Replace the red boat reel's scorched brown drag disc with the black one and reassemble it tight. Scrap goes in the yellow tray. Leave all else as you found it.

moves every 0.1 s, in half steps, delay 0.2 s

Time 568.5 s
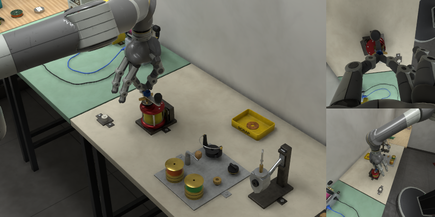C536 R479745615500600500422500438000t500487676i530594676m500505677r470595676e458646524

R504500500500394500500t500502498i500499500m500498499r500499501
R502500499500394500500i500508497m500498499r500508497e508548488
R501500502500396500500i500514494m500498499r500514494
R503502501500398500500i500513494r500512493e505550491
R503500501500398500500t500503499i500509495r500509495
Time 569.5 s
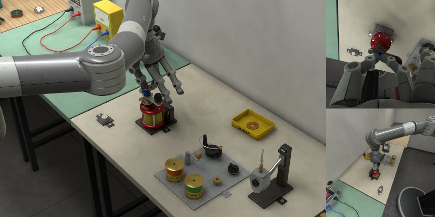C536 R480745615500600500589500455000t500486676i530609669m500506677r470609668e461672519

R500500504500398500500
R497500503500398500500e495542504
R497500503500398500500
R499502503500400500500e492544508
R499500503500398500500
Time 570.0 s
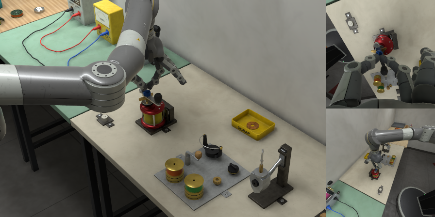C536 R480745616500600500581500559000t500486676i530610668m500506677r470610668e460683520

R496500502500396500500e491540510
R496500500499394498500
R496502500499394498500e490540511
R498500501500418500500
R498500501498462501500
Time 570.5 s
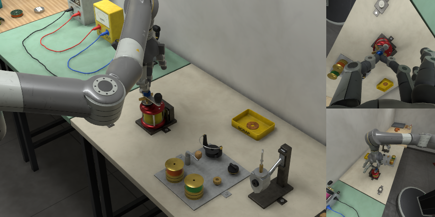C536 R479745617500600501495499600000t500486676i530610668m500506677r470610668e457695522

R500500500
hold
hold
R500512500t500502499
R500522500502508499500
R502516499500544500500e498504496
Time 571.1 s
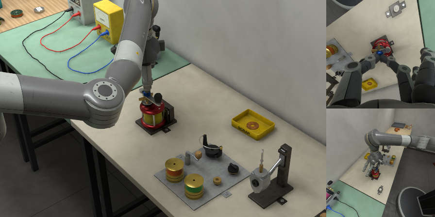C536 R479746617500600500486500599000t500486676i530610668m500506677r470610668e457696523

R504514498498582501500t500505498i500501499m500496499r500501499e505484496
R504514498498600501500t500509496i500498501m500489496r500499500e508474492
R505514496500604500500t500513495i500494503m500484494r500495503e509472490
R505514496500604500500i500492505r500492505e509470490
R502514495500604500500i500492505r500492505e508472492
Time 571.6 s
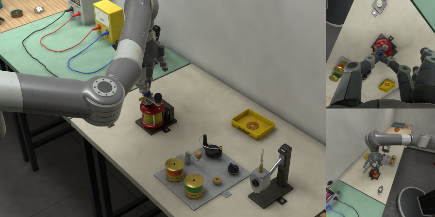C536 R480747617500600500555500584000t500486676i530608669m500505676r470609669e458690521

R502514495498604501500i500492504m500484493r500492504e506468489
R500514496498604501500t500514495i500494503e505468491
R499514494498604501500i500495502r500495502e505466491
R498514495500602500500e505470496
R498514495500602500500i500497501r500497501e503470492
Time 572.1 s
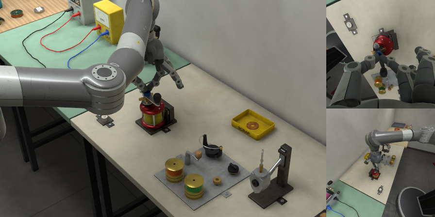C536 R480747616500600500599500510000t500486676i530598675m500505676r470598675e460680519

R498514496500604500500e503464497
R497514497498604501500e502460499
R497514497499604503500e502462504
R496514500499604503500
R496514500500604500500e499464503
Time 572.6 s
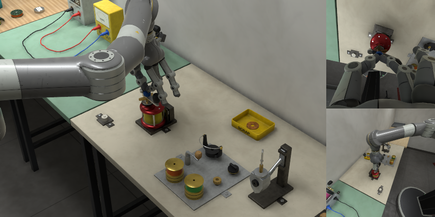C536 R480747615500600500563500423000t500486676i530595676m500505676r470595676e461668518

R496514500500602500500e499468507
R496514502498602501500e497464512
R496514502498604501500e496464515
R497514503500606500500e494462511
R497514503500608500500e493460518
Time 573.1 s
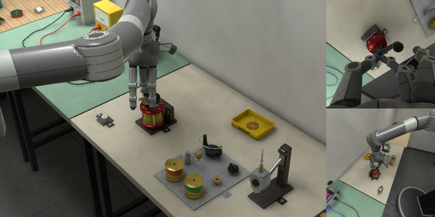C536 R479747615500600500461500408000t500487676i530595676m500506676r470595676e460656521

R497516503501610502500e492460521
R498516505501610502500e490460522
R500516504500608500500e489462525
R500514504498608501500e487464525
R500514504499608503500e486466528
